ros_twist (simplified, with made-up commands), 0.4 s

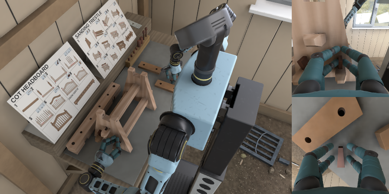R 272 -425 32, 1 1 -100, 82 -58 0, 30, tips 19 -23 131, 19 23 131, -19 23 131, -19 -23 131. L 350 141 133, -6 -100 6, -100 6 -1, 0, tips 19 8 131, 19 -8 131, -19 -10 128, -19 11 128. Base. Camera -14 578 1201, 26 -55 -80, -91 -42 0

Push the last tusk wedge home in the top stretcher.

right_twist: {linear: {x: -0.001, y: 0.000, z: -0.002}, angular: {x: 0.00, y: 0.00, z: 0.00}}
right_gripper: {position: 0.030}
right_thumb: {thumb_x: 0.000, thumb_y: 0.000, thumb_z: 0.000}
right_index: {index_x: 0.000, index_y: 0.000, index_z: 0.000}
right_middle: {middle_x: 0.000, middle_y: 0.000, middle_z: 0.000}
right_ring: {ring_x: 0.000, ring_y: 0.000, ring_z: 0.000}
left_twist: {linear: {x: 0.000, y: 0.000, z: 0.000}, angular: {x: 0.00, y: 0.00, z: 0.00}}
left_gripper: {position: 0.000}
left_thumb: {thumb_x: 0.000, thumb_y: 0.000, thumb_z: 0.000}
left_index: {index_x: 0.000, index_y: 0.000, index_z: 0.000}
left_middle: {middle_x: 0.000, middle_y: 0.000, middle_z: 0.000}
left_ring: {ring_x: 0.000, ring_y: 0.000, ring_z: 0.000}
cmd_vel: {linear: {x: 0.000, y: 0.000}, angular: {z: 0.000}}
